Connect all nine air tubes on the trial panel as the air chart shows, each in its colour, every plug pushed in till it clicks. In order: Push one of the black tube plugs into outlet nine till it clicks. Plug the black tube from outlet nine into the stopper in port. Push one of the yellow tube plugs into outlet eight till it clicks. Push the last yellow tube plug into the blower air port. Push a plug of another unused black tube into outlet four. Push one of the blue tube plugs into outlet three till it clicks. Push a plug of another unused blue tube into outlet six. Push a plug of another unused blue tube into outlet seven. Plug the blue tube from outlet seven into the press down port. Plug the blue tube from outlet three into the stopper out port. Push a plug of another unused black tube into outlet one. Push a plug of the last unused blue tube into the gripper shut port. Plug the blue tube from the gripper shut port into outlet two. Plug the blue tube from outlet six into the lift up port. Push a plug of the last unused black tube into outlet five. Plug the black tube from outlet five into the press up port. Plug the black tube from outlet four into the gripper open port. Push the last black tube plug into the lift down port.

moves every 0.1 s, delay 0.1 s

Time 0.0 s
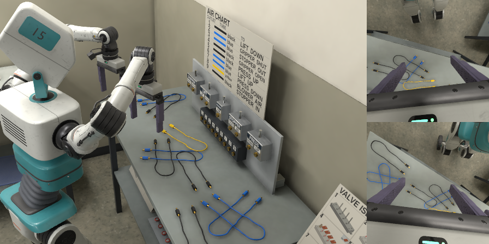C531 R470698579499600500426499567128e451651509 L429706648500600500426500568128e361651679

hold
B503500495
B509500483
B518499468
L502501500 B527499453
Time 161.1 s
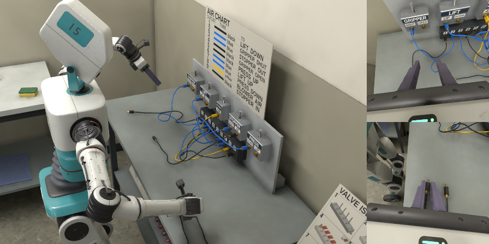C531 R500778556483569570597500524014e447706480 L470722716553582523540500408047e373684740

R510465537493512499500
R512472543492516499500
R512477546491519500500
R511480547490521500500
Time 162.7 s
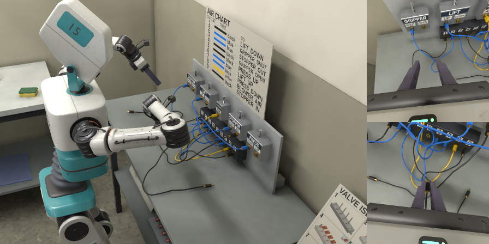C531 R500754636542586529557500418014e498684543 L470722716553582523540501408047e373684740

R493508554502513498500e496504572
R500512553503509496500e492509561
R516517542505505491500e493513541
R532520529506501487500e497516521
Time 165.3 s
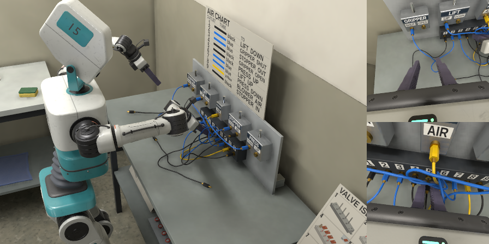C531 R536768669566569529540501408014e497696579 L470722716553582523540500408047e373684740

R509500503
R510500504500500500500
R511500504
R511499504
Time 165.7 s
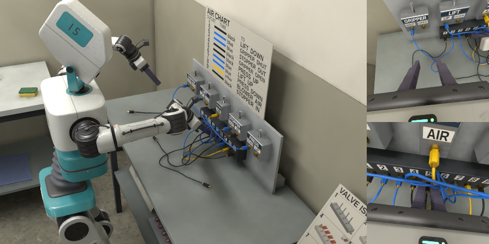C531 R539768670566570528539500408014e496696580 L470722716553582523540500408047e373684740

R512499504
hold
R509500503
R503500501
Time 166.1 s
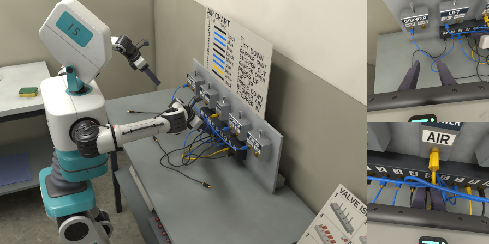C531 R540768670565571528539500408014e496696581 L470722716553582523540500408047e373684740

R499500499
R498500499
R498500499
hold
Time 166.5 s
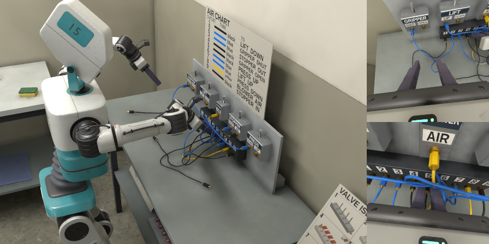C531 R540768670566569529540500408014e496696580 L471722716553582523540500408047e373684740

hold
R500500500500500500500
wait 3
R499500499500500500511
R499500499500500501500
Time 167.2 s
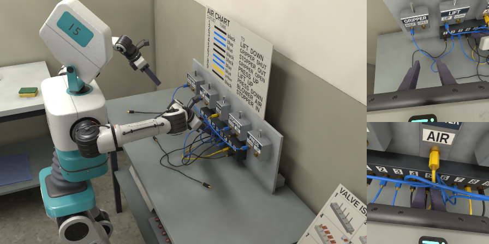C531 R540768670567569529539500408014e496696580 L470722716553582523540500408047e373684740

hold
hold
hold
hold
hold
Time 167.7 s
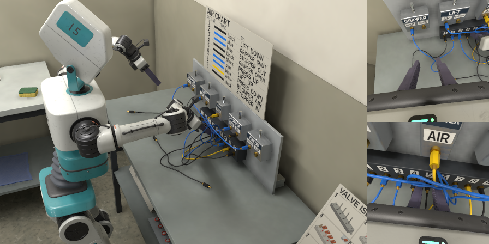C531 R539768670566569529539500408024e496696580 L470722716553582523540500408047e373684740

hold
R501499498
R497496497
R490490495
R482481492
R475472488
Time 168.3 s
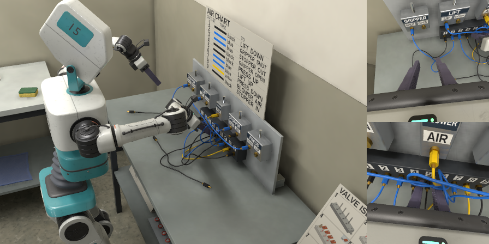C531 R537766669566569529539500408025e496695579 L470722716553582523540500408047e373684740

R467465484
R463460478500502500500e498470485
R463461472499507502500e495469490
R466466466498512504500
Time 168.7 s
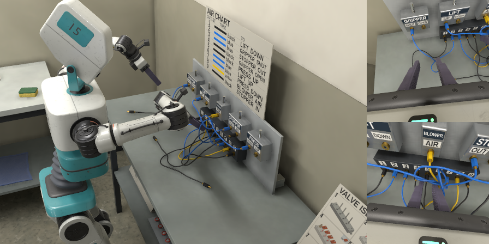C531 R524752662566569529539501408025e497685572 L471722716553582523540500408047e373684740

R472474460498516505500
R480483455498519505503
R488492451499521505500
R494500449499521506508
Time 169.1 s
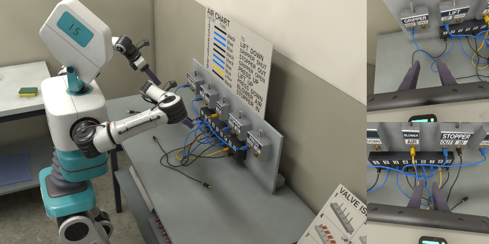C531 R512741645567573513518501402025e495676568 L470722716553582523540500408047e373684740

R500506449499522506500e502500480
R506512451500522506509e502503479
R510517454500522506500
R514522456501522506505
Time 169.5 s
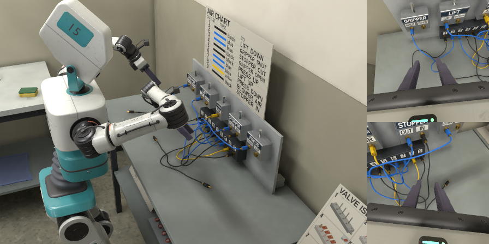C531 R513743623561579492486501401037e496676558 L470722716553582523540500408047e373684740

R519526461502521505500
R522530464502520505504
R524534467502519505500
R522537471502516504500
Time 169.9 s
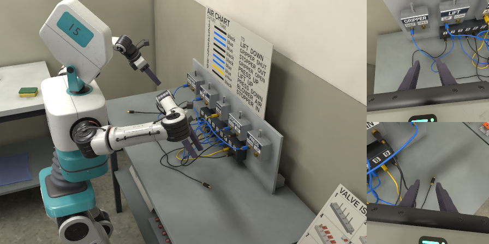C531 R521754605549584476455501411046e498684548 L470722716553582523540500408047e373684740

R516537479501512502500
R509532487501508501500e502514499
R504522495501504500500
R501513499
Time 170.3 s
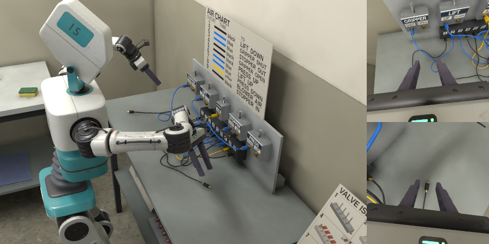C531 R528769596539587469438500421046e500692544 L471722716553582523540500408047e373684740

R500506501500500500500
hold
R499500500
hold
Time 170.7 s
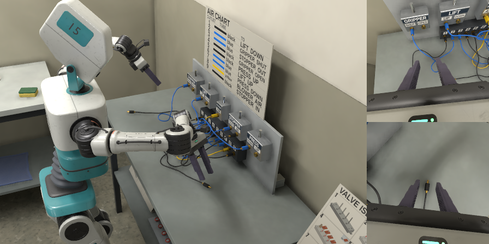C531 R529773596539587469438500422046e500694545 L470722716553582523540500408047e373683740

R500502500500500500476
R500508500
R500515500500501500500
R500522500
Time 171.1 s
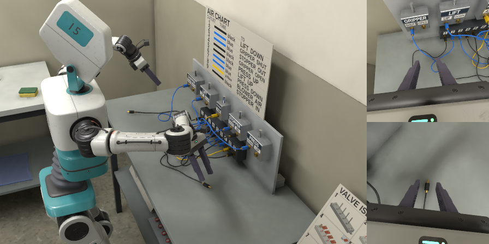C531 R529774596539587469438500422043e500694545 L470722716553582523540500408047e373683740

R500523500500501500500
R499518500
R500510500
hold
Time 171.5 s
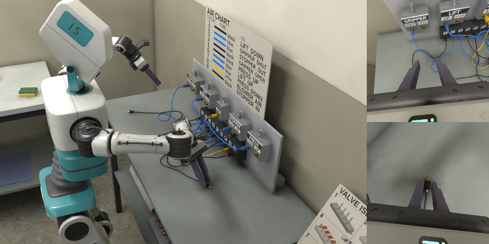C531 R528783596538587468436500423022e500699546 L470722716553582523540500408047e373683740

R500501501
R500500501500500500478
R500500500
hold
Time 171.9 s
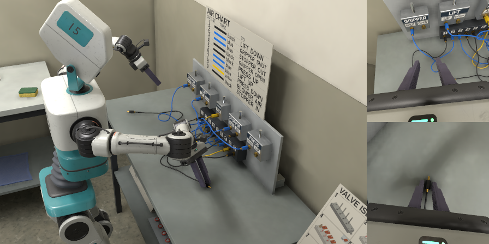C531 R528784596538587468436500423022e500700547 L470722716553582523540500408047e373683740

hold
hold
hold
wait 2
R500490500
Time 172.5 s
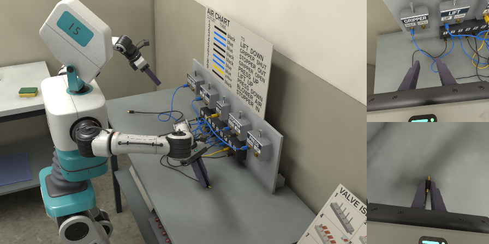C531 R528784596538587468436500423014e500700547 L470722716553582523540500408047e373683740

R500478500500499500500
R500462500500493500500
R500450499500486500500e494472481
R501444499500481500500e490468474
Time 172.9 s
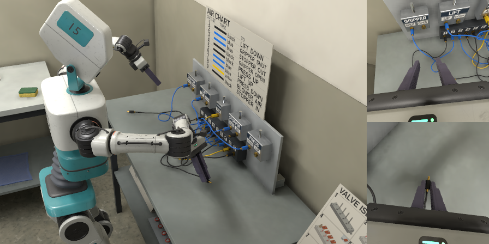C531 R529775596540587470440500420014e500695544 L471722716553582523540500408047e373683740

R503445498500477500500
R507448497499475500500
R511451495499473500500
R518456492500473500500
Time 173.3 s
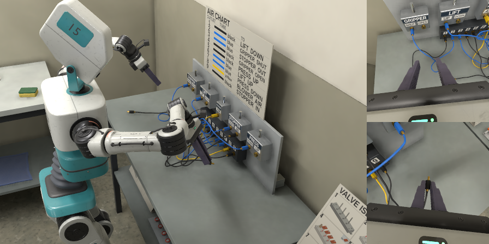C531 R530751595548587486470501405014e495684530 L470722716553582523540500408047e373684740

R526463488500473500500
R538479484499473500500
R546495482499474500500
R549508486500477500500e493511485
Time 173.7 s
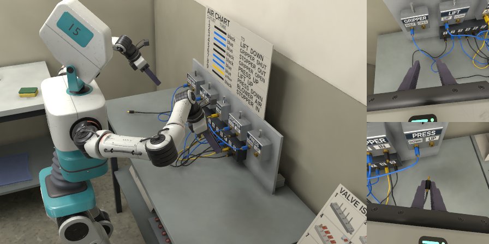C531 R542736590549587506511500401014e488683515 L470722716553582523540500408047e373684740

R547515493500481499500
R541517502500487499500
R533516509500494499500
R523510510
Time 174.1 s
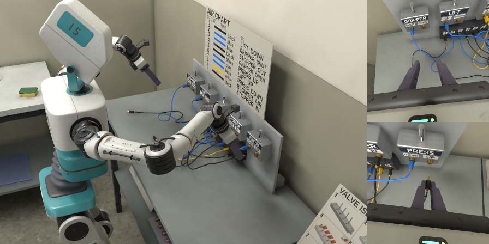C531 R562740588545587520538501408014e488688513 L470722716553582523540500408047e373684740

R514504507
R507501504
hold
hold
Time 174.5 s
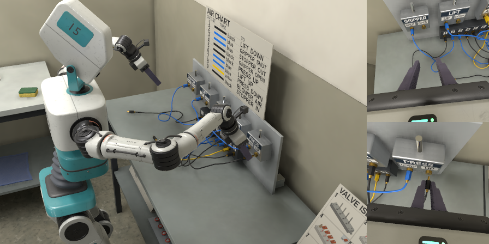C531 R569743591546587520539501408014e491688519 L470722716553582523540500408047e373684740

hold
hold
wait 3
R501499501500499500500
R502498502500498500500
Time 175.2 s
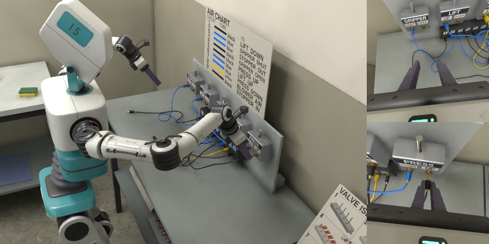C531 R569743591546587520539501408014e491689519 L470722716553582523540500408047e373684740

R502499501
hold
R503500501
R505500502
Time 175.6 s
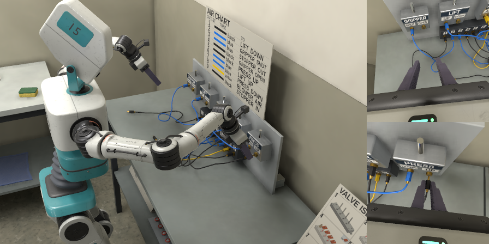C531 R570743591545587521541501409014e491689519 L470722716553582523540500408047e373684740

R507500503
R509500504
R511501504
R510501504
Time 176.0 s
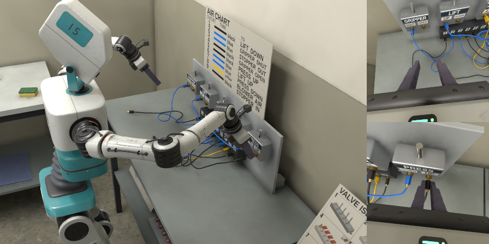C531 R572742592545587521541501409014e492688522 L470722716553582523540500408047e373684740

R510501504
R511501504
hold
hold
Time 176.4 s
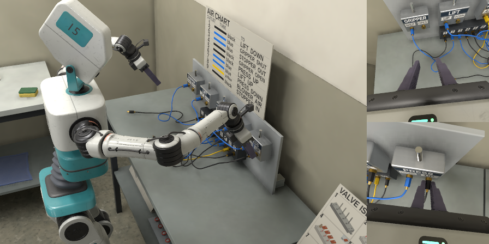C531 R573742593544588520541501409014e493688524 L470722716553581523540500408047e373684740

R503501501
R498501499
hold
hold
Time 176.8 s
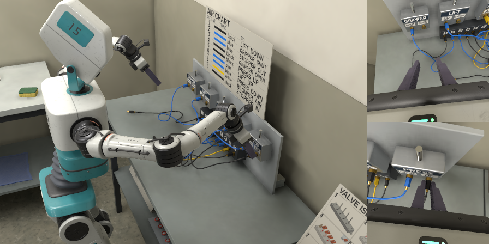C531 R573743593546586521541500409014e493689522 L471722716553582523540500408047e373684740

hold
hold
R498501500500500500511 L499500492500497500500
L498500482500492500500
R499500499 L497501469500485501500
